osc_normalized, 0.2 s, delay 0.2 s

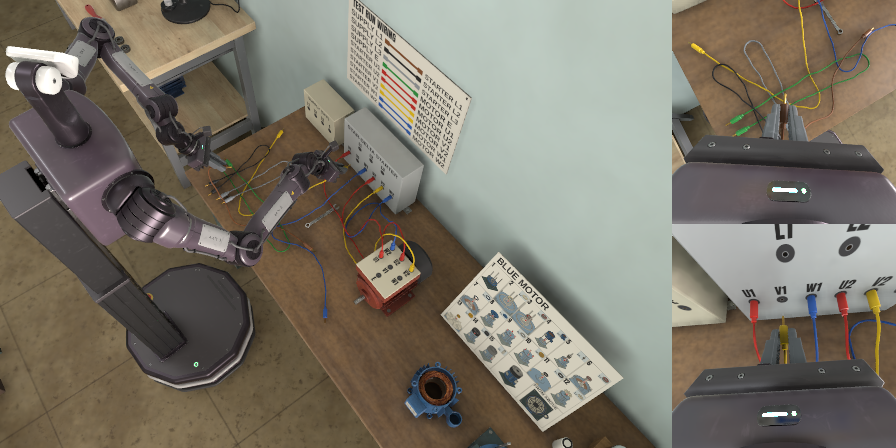R 701 -183 85, 69 -5 -72, -8 -100 0, 11. L 380 49 155, 44 -35 -83, -62 -78 0, 11. Base. Camera 17 -936 1520, 32 37 -87, 75 -66 0

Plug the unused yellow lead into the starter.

[0.064, -0.003, -0.002, -0.004, -0.008, 0.000, 1.00, 0.000, 0.000, 0.000, 0.000, 0.000, 0.000, 0.99, 0.000, 0.000, 0.000]
